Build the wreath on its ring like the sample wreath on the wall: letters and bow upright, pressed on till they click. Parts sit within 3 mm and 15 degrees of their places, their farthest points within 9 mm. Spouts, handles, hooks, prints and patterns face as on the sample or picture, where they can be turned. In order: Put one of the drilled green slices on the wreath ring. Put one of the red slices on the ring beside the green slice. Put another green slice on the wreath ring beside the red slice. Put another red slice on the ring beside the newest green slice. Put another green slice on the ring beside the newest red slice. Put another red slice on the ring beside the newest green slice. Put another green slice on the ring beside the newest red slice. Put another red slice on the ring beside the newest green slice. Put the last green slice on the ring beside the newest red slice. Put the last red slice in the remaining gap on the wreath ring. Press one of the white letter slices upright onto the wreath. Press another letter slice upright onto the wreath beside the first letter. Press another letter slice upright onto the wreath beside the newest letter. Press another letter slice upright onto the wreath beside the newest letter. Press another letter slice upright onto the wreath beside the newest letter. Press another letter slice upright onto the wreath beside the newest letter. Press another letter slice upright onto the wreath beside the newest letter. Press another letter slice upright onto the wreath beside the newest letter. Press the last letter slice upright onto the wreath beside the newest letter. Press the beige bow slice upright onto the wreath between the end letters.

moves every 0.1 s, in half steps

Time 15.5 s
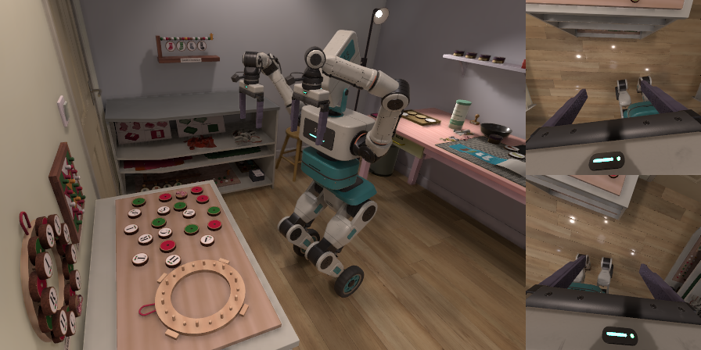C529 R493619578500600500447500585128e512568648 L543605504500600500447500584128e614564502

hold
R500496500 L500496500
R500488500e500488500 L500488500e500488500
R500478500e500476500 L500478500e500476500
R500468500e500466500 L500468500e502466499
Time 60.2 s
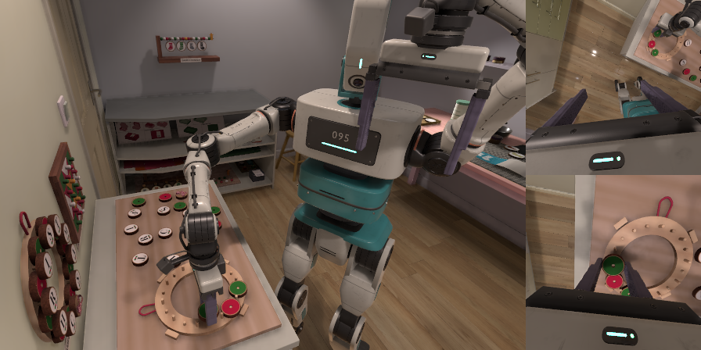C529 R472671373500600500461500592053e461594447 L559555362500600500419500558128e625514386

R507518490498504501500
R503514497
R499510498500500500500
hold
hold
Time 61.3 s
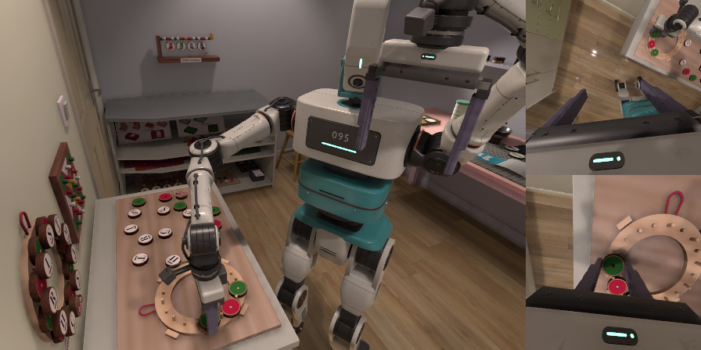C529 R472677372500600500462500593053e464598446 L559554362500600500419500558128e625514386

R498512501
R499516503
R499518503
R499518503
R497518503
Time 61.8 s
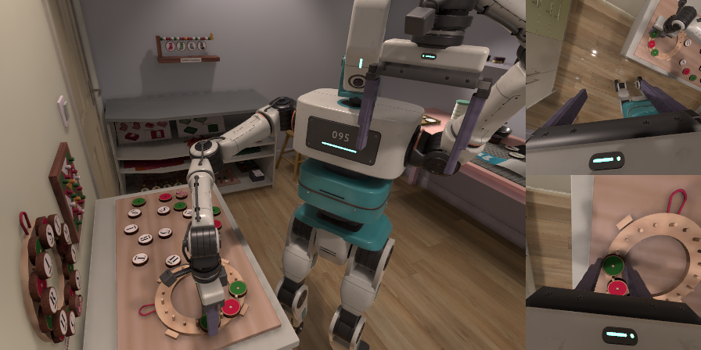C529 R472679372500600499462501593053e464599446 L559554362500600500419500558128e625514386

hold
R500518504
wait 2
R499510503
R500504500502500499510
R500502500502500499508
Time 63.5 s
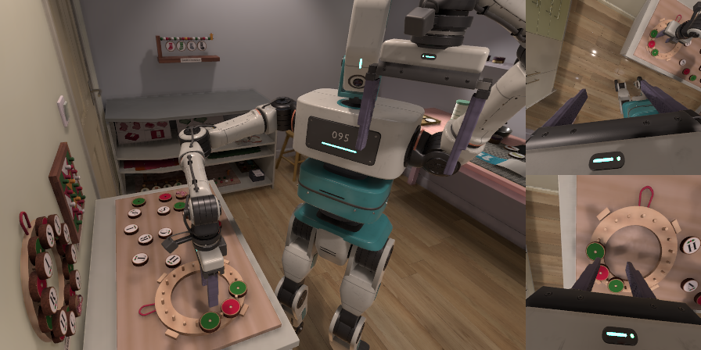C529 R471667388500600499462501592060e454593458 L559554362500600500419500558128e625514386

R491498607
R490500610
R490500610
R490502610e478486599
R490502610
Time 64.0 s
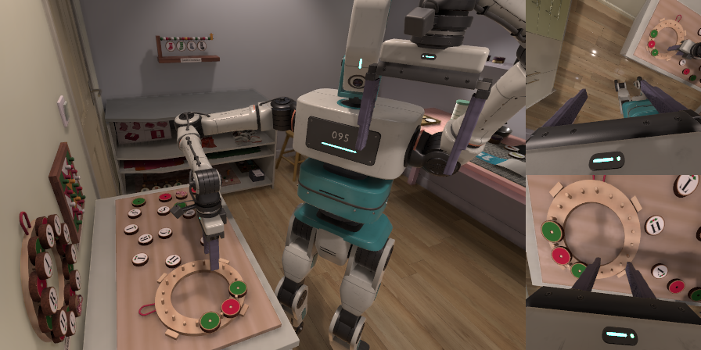C529 R468667417500600499462501592060e445591486 L559555362500600500419500558128e625514386

R490500610
R490502610
R489502608
R491502609
R491502607503502501500
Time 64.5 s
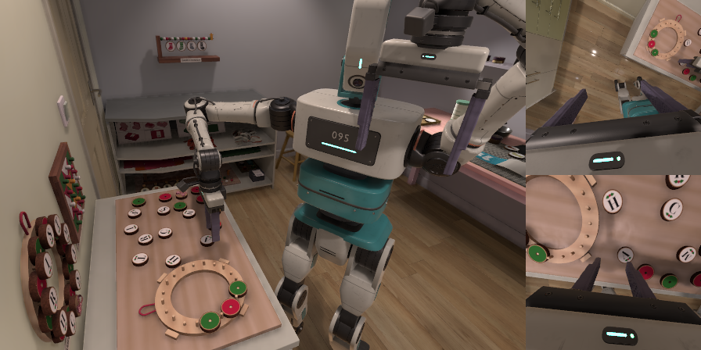C529 R465667447500600499462501593060e446588516 L559554362500600500419500558128e625514386

R490506605
R490514596502500499500
R493520582
R494524560
R494528542
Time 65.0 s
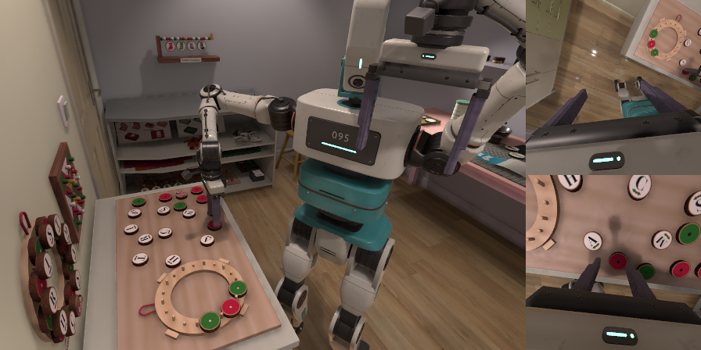C529 R463671468500600500462500593060e457582540 L559554362500600500419500558128e625514386

R498526525
R499520512
R498512505
hold
R500500500
hold
R500502500
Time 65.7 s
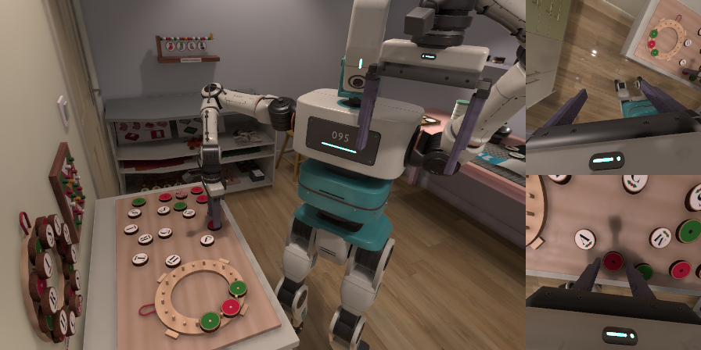C529 R463676472500600500463500593060e458581542 L559554362500600500419500558128e625514386

R499518498
R500532500
R500528500
R500516500
hold
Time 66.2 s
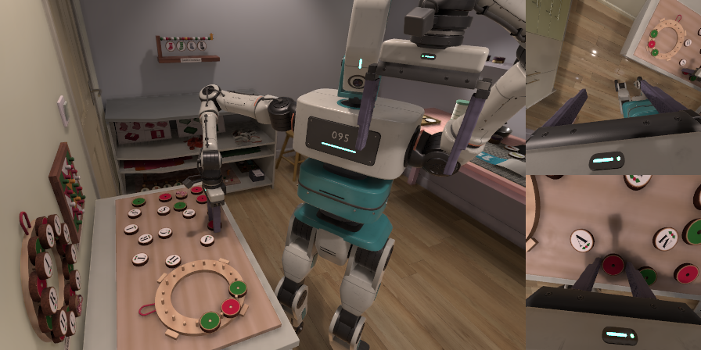C529 R463681472500600500462500593060e457582539 L559554362500600500419500558128e625514386

hold
R500500500500500500472
hold
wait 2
R502500499500500500490
R502500499500500500490
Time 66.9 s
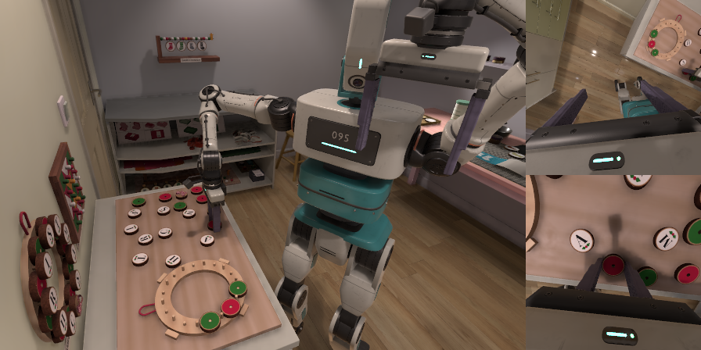C529 R463681472500600500463500593052e457582539 L559554362500600500419500558128e625514386

R500498500500500500490
R500482500
R498464496
R498448481500506500500
R498442461500510500500
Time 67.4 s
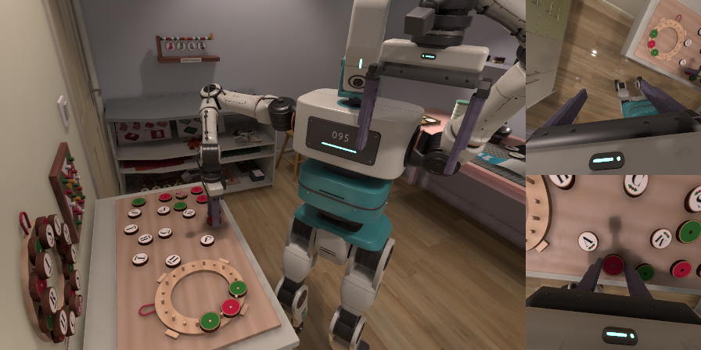C529 R463673469500600500465500594052e457582540 L559554362500600500419500558128e625514386

R496456436500514500500
R493474416500516500500
R493488400500518500500e453522403
R494494393500518500500e458520392
R493498390500516500500e468518387
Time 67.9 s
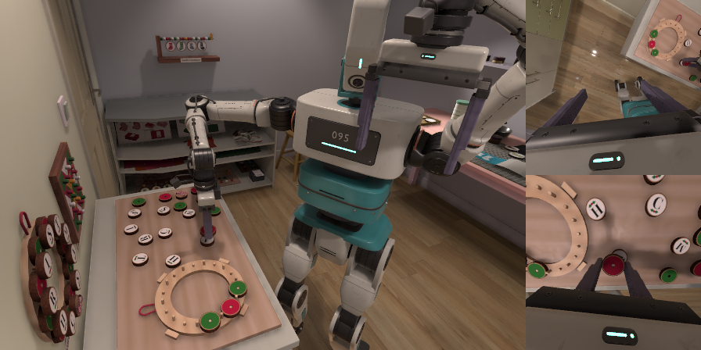C529 R461667444500600501480499598052e447587519 L559554362500600500419500558128e625514386

R495500391498516501500e478516392
R493500390498518501500
R493500391498518501500
R493500391498518501500
R491500390498516501500
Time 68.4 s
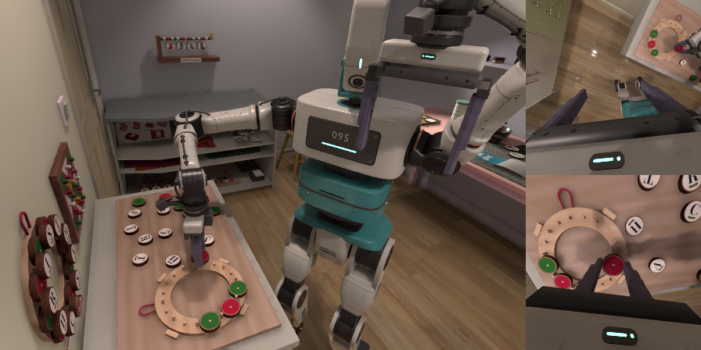C529 R459667414500600501497499600052e444591489 L559554362500600500419500558128e625514386

R491500390498516501500
R493500390496518502500e524500402
R493500390496518502500
R492502392498516501500
R492506403499516503500
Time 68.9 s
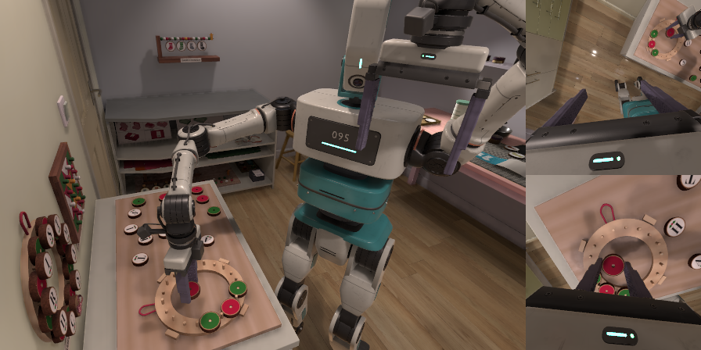C529 R458668384501600501513498599052e453593461 L559554362500600500419500558128e625514386

R492510418497516503500
R493512440496514502500
R495516459498512501500
R495518474
R496520486499504503500
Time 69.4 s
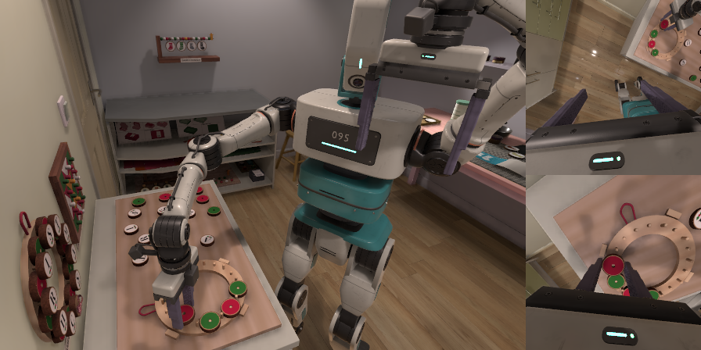C529 R457671371500600501524499597052e463595445 L559555362500600500419500558128e625514386

R498516496
R500510500
R500504500
hold
hold
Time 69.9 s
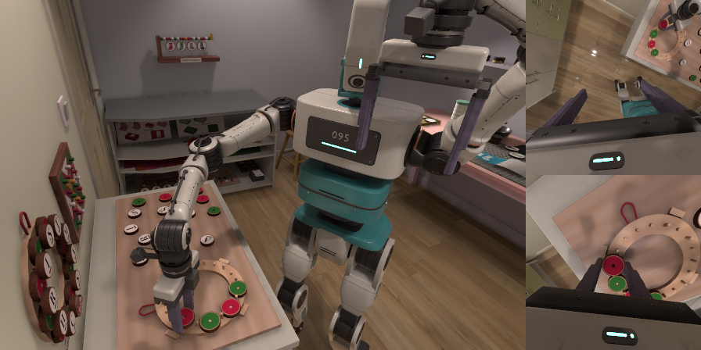C529 R457673371499600500524500597052e464596445 L559555362500600500419500558128e625514386

R498510501
R498518501
R500518500
R500512500
R500510500
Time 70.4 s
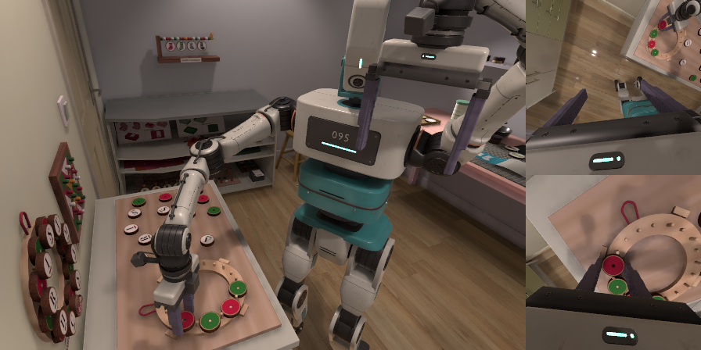C529 R456677371499600500524500597052e465597445 L559554362500600500419500558128e625514386

R498512501
R499516503
R499518503
R499518503
R499518503
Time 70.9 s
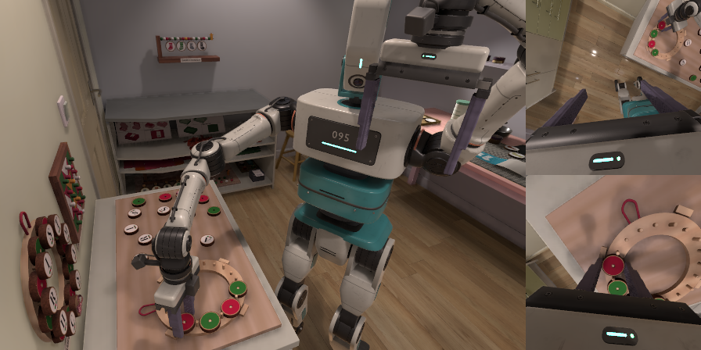C529 R456679371500600500524500597052e465598444 L559554362500600500419500558128e625514386

hold
hold
hold
R499510503500500500500
R500504500500500500510
R500502500500500500509
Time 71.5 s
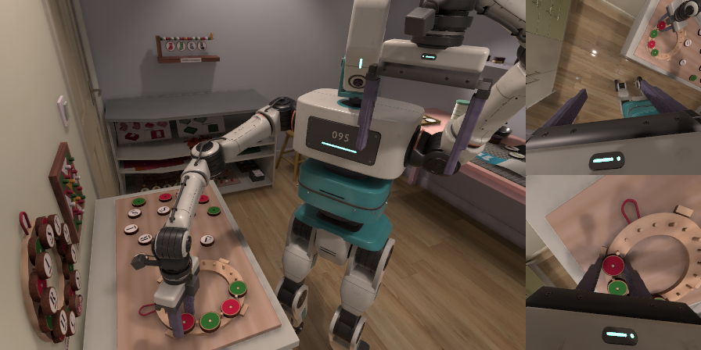C529 R456679371500600500524500597052e465599444 L559555362500600500419500558128e625514386

hold
hold
R498496501
R498482501
R499464503e488476503
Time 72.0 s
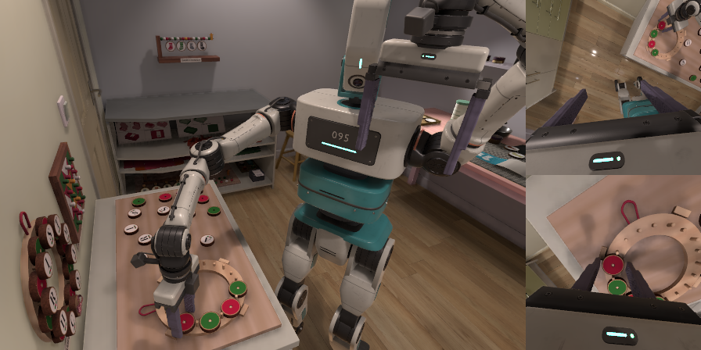C529 R456676371500600500524500597061e465598445 L559554362500600500419500558128e625514386

R501454517
R502456539
R502468563
R502482582
R502492598
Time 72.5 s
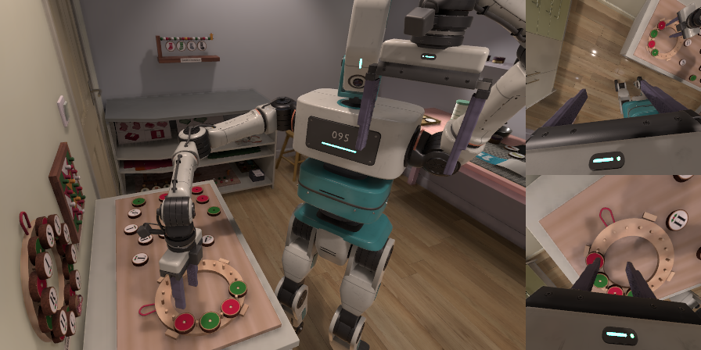C529 R457667387499600500524501597061e454593459 L559555362500600500419500558128e625514386

R503496606
R504500608501500497500e464492601
R504502608e472488600
R504500608
R503502610
